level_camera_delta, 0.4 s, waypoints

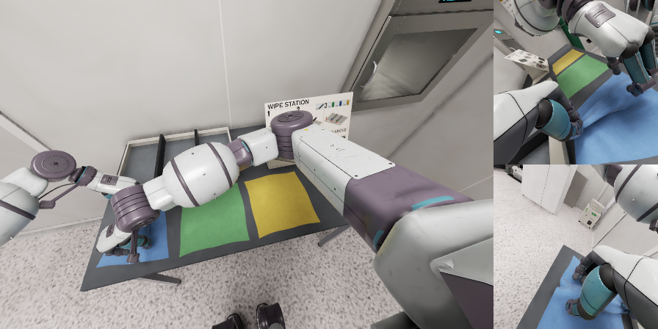R -360 587 122, 3 100 0, -99 3 -14, 46, tips 21 25 153, 30 91 154, 6 91 154. L -421 586 282, 1 100 3, -99 1 -14, 0, tips 20 -49 154, 30 -60 154, 5 -61 155. Base. Head -15 52. Camera 644, 0 78 62, 100 0 0

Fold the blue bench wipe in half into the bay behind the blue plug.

R474506499500500504500t500500500i500500500m500500500 L500502500500500500500t503483494i499510496m501506497 B500500500
